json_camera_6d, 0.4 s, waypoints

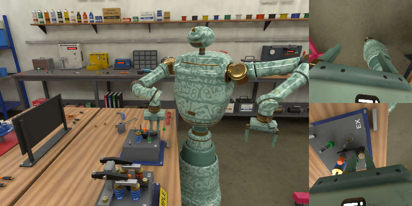R 1 156 1067, 2 94 34, 100 1 -7, 24. L 535 198 958, 1 94 35, -92 -12 36, 110. Base. Camera 661, -1 -94 -35
{"right": {"position": [0.001, 0.156, 1.067], "rotation": [0.065, -0.336, 0.940, 0.998, 0.007, -0.066], "gripper": 0.024}, "left": {"position": [0.535, 0.198, 0.958], "rotation": [-0.382, 0.324, -0.866, -0.924, -0.125, 0.361], "gripper": 0.110}, "base": [0.000, 0.000, 0.000]}

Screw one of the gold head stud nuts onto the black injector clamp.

{"right": {"position": [0.001, 0.155, 1.066], "rotation": [-0.522, -0.281, 0.805, 0.853, -0.191, 0.486], "gripper": 0.024}, "left": {"position": [0.535, 0.198, 0.958], "rotation": [-0.382, 0.324, -0.866, -0.924, -0.125, 0.361], "gripper": 0.110}, "base": [0.000, 0.000, 0.000]}
